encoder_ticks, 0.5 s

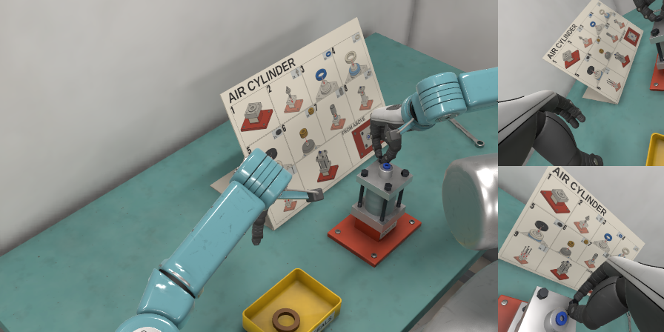R joints 135 35 -96 113 79 -87 85, 547 -121 170, -1 1 -100, 99 -13 -1, 1, tips 16 35 123, 16 58 125, 7 45 63. L joints 117 54 -72 120 80 -86 50, 526 189 172, 0 0 -100, -96 28 0, 57, tips 15 -10 124, 21 -83 126, 4 -83 125. Torso joints 149. Base. Camera -159 616 1005, 64 -40 -66, -52 -85 0
3584,2443,961,3329,2953,1053,3017,1,16,35,123,16,58,125,7,45,63,3374,2663,1227,3417,2954,1072,2617,57,15,-10,124,21,-83,126,4,-83,125,149,0,0,2048

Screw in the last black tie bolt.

3697,2149,731,3020,3262,831,3634,0,16,46,120,18,45,120,7,44,63,3373,2662,1226,3416,2952,1073,2618,58,15,-10,124,21,-83,126,4,-83,125,150,0,0,2048
